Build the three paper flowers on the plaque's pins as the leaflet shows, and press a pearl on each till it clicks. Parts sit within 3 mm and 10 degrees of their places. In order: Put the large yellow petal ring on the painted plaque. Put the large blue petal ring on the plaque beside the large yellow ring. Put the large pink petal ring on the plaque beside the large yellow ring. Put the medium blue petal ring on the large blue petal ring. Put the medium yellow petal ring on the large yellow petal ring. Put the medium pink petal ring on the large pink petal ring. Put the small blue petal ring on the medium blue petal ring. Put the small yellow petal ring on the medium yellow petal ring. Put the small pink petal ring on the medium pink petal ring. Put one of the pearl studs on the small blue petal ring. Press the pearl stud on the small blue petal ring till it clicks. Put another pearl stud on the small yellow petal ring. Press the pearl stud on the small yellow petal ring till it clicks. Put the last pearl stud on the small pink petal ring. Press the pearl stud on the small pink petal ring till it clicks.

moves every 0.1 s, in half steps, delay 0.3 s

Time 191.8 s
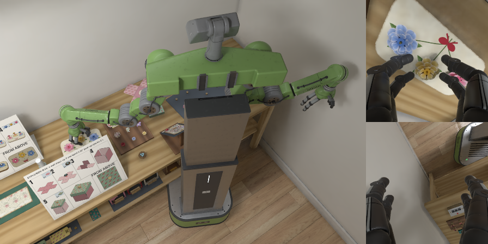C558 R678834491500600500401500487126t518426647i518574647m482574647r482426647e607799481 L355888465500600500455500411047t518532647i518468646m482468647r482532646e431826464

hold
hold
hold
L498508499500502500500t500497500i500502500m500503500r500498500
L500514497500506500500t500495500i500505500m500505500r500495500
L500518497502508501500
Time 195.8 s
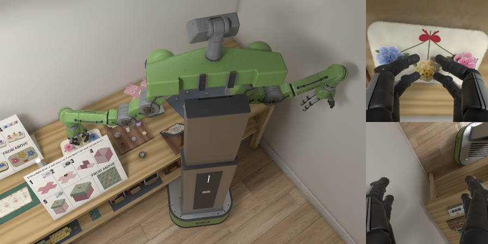C558 R678834491500600500401500487126t518426647i518574647m482574647r482426647e607799481 L353889462500600500414500448025t518521646i518480646m482480647r482521647e430825463

Lt500504500r500506499
Lm500497500r500503500
L500496500r500501500
L500486500
L503474500r500499500
L503468500
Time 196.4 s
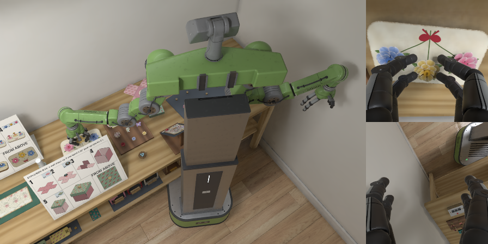C558 R678834491500600500401500487126t518426647i518574647m482574647r482426647e607799481 L353889462500600500414500448034t518525647i518475646m482474647r482526646e430825463

L503470500
L500482500
L500494500
hold
hold
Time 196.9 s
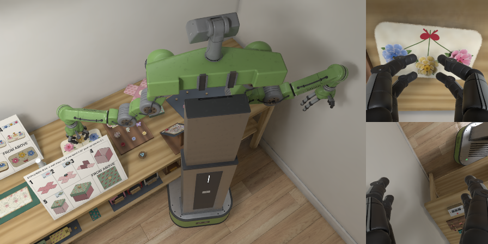C558 R678834491500600500401500487126t518426647i518574647m482574647r482426647e607799481 L353883463499600500414500448035t518525646i518475646m482474647r482525646e430825463

L500498500500492500500t500503500i500497500m500497500r500503500
L502498501500482500500t500505500i500495500m500495500r500505500
L502498504500474500500t500505500r500505500
L503500505500466500500
L503502505500462500500
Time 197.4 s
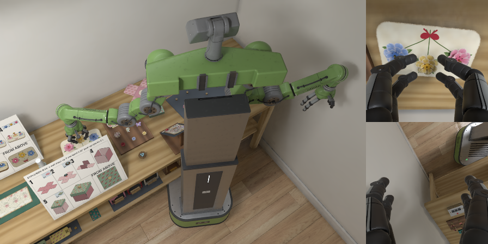C558 R678834491500600500401500487126t518426647i518574647m482574647r482426647e607799481 L353883463500600500417500445037t518527647i518473646m482473647r482526646e430825463

L503504505500462500500
L502502504500462500500
L502502504500460500500
L502502504500460500500
L502502507500462500500
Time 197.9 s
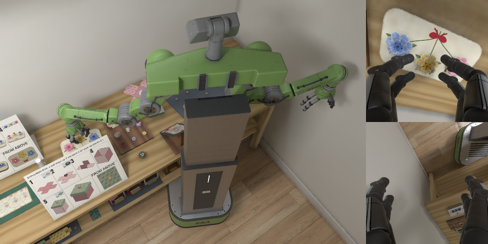C558 R678834491500600500401500487126t518426647i518574647m482574647r482426647e607799481 L354883464500600500438500422045t518531647i518470646m482469647r482530647e431825464

L502502507500462500500
L503504505500462500500
L503502505500462500500
L503502505502462501500
L503502505502462501500
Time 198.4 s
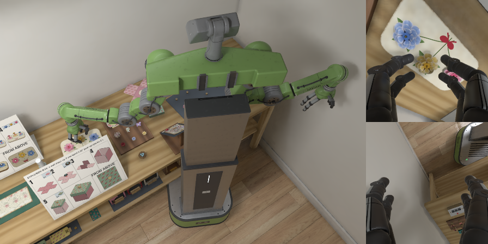C558 R678834491500600500401500487126t518426647i518574647m482574647r482426647e607799481 L354884466500600500470500405045t518531647i518470646m482469647r482530647e431826465

L503504505500462500500
L501502506500462500500
L502502504500464500500
L503502503500470500500
L502504501500480500500
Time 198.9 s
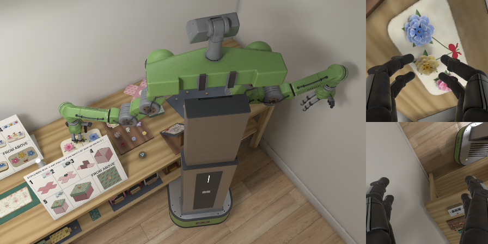C558 R678834491500600500401500487126t518426647i518574647m482574647r482426647e607799481 L355885467500600500505500400045t518531647i518470646m482469647r482530647e432826465

L500512500500490500500
L500522500
L503526500
L501522498
L500512500
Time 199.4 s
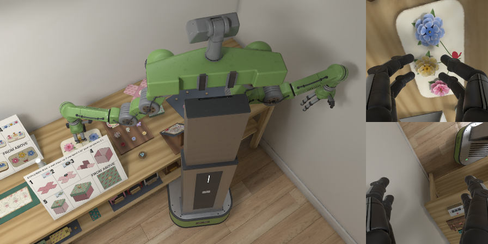C558 R678834491500600500401500487126t518426647i518574647m482574647r482426647e607799481 L355887468500600500524500403045t518531647i518470646m482469647r482530647e432827465

hold
hold
hold
Lt500495500i500504500m500505500r500495500
hold
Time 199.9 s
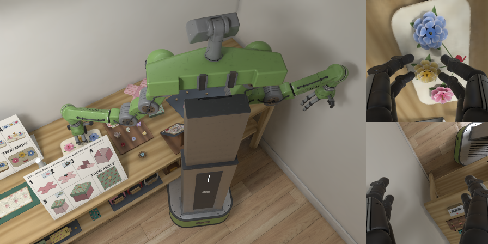C558 R678834491500600500401500487126t518426647i518574647m482574647r482426647e607799481 L355891468500600500524500403045t518531647i518470646m482469647r482530647e432827466

L500500497t500498500i500501500m500501500r500499500
Lt500499500i500502500m500502500r500498500
Lt500499500
Lm500502500
hold
hold
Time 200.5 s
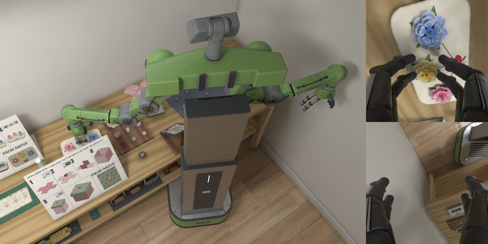C558 R678834491500600500401500487126t518426647i518574647m482574647r482426647e607799481 L355891468500600500524500403038t518527647i518473646m482473647r482527647e432827465

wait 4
Lm500502499r500498500
hold
L502498501500494500500
L502498501500486500500m500502500
L500500503500480500500
L499500502500480500500
